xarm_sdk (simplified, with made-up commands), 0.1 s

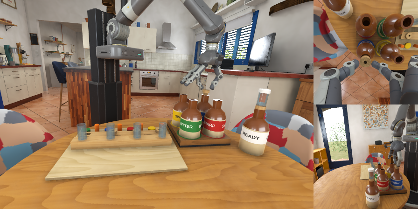R 670 82 250, 1 0 -100, -71 -71 -1, 34, tips 0 -31 175, 30 122 159, 0 27 178, -30 124 157. Camera 936 -707 348, -58 77 -26, 79 61 5
arm.set_servo_cartesian([669.9, 81.9, 249.9, -179.5, -0.1, -44.9])
arm.set_gripper_position(192)
arm.move_thumb(0.0, -30.8, 175.3)
arm.move_index(30.3, 122.3, 159.2)
arm.move_middle(0.0, 27.0, 178.0)
arm.move_ring(-30.3, 124.5, 157.0)

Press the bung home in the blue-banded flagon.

arm.set_servo_cartesian([668.1, 82.5, 253.8, -177.5, -0.2, -45.0])
arm.set_gripper_position(150)
arm.move_thumb(0.0, -27.6, 175.4)
arm.move_index(30.3, 124.3, 157.2)
arm.move_middle(0.0, 22.0, 178.0)
arm.move_ring(-30.3, 124.5, 157.4)
